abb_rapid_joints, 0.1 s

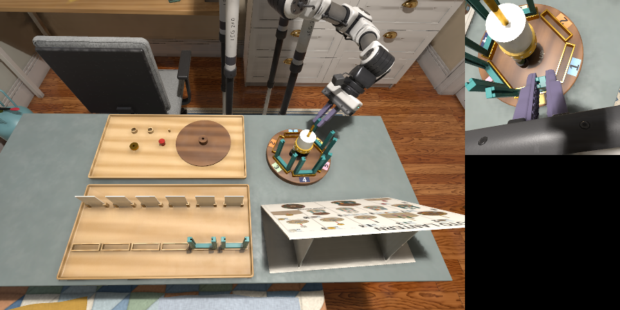R joints -110 66 93 137 85 77 39, 547 77 920, 25 -55 -80, -91 -42 1, 10. Torso joints 679. Base. Camera 984 -285 1509, -50 9 -86, 14 99 2
MoveAbsJ [-109.7,66.3,92.6,137.3,84.7,76.7,39.0], vmax, fine, tool0;
g_MoveTo 10.3;
Set_torso [678.5];
Set_base [0.0,0.0,0.0];

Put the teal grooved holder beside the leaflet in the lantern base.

MoveAbsJ [-109.7,66.3,92.6,137.3,84.7,76.6,39.0], vmax, fine, tool0;
g_MoveTo 24.3;
Set_base [0.2,0.0,0.0];
